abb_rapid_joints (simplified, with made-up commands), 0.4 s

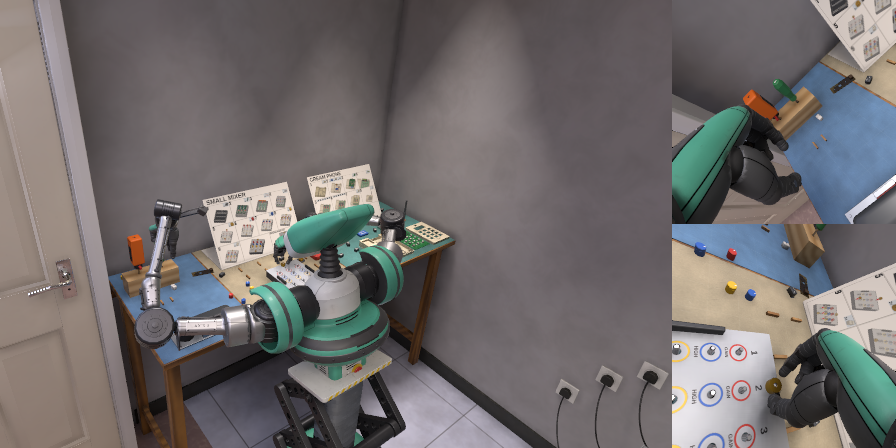R joints 120 57 -112 103 111 -46 -21, 546 -156 52, 2 0 -100, 53 85 1, 13, tips 15 27 124, 15 67 126, 6 44 73, -10 40 66, -22 40 59. L joints 110 75 -56 107 90 -96 22, 473 328 291, 0 0 -100, -99 17 0, 18, tips 15 -24 125, 15 -70 125, 7 -43 74, -10 -40 66, -21 -39 60. Torso joints 189. Base. Camera -785 764 1065, 66 -60 -45, -63 -77 8
T_ROB_R: MoveAbsJ [120.0,57.3,-112.2,102.5,110.7,-45.5,-21.4], v10, fine, tool0;
T_ROB_R: g_MoveTo 13.4;
T_ROB_R: Set_thumb [15.0,27.0,124.2];
T_ROB_R: Set_index [14.8,67.1,125.7];
T_ROB_R: Set_middle [6.4,43.6,73.3];
T_ROB_R: Set_ring [-10.1,40.3,66.1];
T_ROB_R: Set_little [-21.8,39.8,58.6];
T_ROB_L: MoveAbsJ [110.3,74.8,-56.5,106.8,90.5,-95.8,22.4], v10, fine, tool0;
T_ROB_L: g_MoveTo 17.5;
T_ROB_L: Set_thumb [15.0,-24.1,124.6];
T_ROB_L: Set_index [15.3,-69.9,125.1];
T_ROB_L: Set_middle [6.6,-43.4,73.7];
T_ROB_L: Set_ring [-9.9,-40.4,65.9];
T_ROB_L: Set_little [-21.4,-39.4,59.6];
Set_torso [189.1];
Set_base [0.0,0.0,0.0];

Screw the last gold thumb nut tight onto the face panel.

T_ROB_R: MoveAbsJ [107.3,43.6,-99.4,76.3,132.1,-77.2,-80.7], v300, fine, tool0;
T_ROB_R: g_MoveTo 13.1;
T_ROB_R: Set_thumb [15.1,26.9,124.1];
T_ROB_R: Set_index [14.7,67.3,125.7];
T_ROB_R: Set_middle [6.3,43.7,74.1];
T_ROB_R: Set_ring [-10.2,40.6,66.4];
T_ROB_R: Set_little [-20.8,38.8,59.6];
T_ROB_L: MoveAbsJ [109.9,74.9,-56.7,107.0,90.5,-95.4,22.3], v10, fine, tool0;
T_ROB_L: g_MoveTo 17.6;
T_ROB_L: Set_thumb [14.9,-24.2,124.6];
T_ROB_L: Set_index [15.1,-69.7,125.0];
T_ROB_L: Set_middle [6.5,-43.5,73.9];
T_ROB_L: Set_ring [-9.9,-40.6,65.7];
T_ROB_L: Set_little [-21.2,-39.4,59.6];
Set_torso [191.0];
Set_base [0.0,-0.1,0.0];
